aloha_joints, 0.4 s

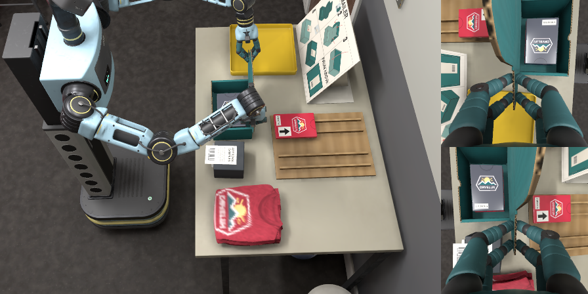R joints 66 20 -39 63 63 -97 28, 621 -143 994, 11 34 -93, 99 -3 10, 0, tips 19 -6 130, 19 7 130, -19 6 130, -19 -7 130. L joints 81 28 -72 62 90 -82 32, 621 133 995, 11 -34 -94, -99 -2 -10, 0, tips 19 7 130, 19 -7 131, -19 -6 131, -19 7 131. Torso joints 707. Base. Camera 505 -997 2328, 0 48 -87, 100 -3 -2
[1.422, 0.496, -1.265, 1.089, 1.576, -1.435, 0.562, 0.00, 0.019, 0.007, 0.130, 0.019, -0.007, 0.131, -0.019, -0.006, 0.131, -0.019, 0.007, 0.131, 1.148, 0.351, -0.683, 1.094, 1.103, -1.699, 0.487, 0.00, 0.019, -0.006, 0.130, 0.019, 0.007, 0.130, -0.019, 0.006, 0.130, -0.019, -0.007, 0.130, 0.707, 0.000, 0.000, 0.000]

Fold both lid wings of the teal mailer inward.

[1.399, 0.596, -1.288, 1.302, 1.516, -1.355, 0.998, 0.00, 0.019, -0.006, 0.123, 0.019, 0.016, 0.117, -0.019, 0.015, 0.118, -0.019, -0.016, 0.117, 1.054, 0.404, -0.659, 1.293, 1.053, -1.676, 0.875, 0.00, 0.019, 0.007, 0.123, 0.019, -0.015, 0.119, -0.019, -0.015, 0.118, -0.019, 0.014, 0.119, 0.710, 0.000, 0.000, 0.000]
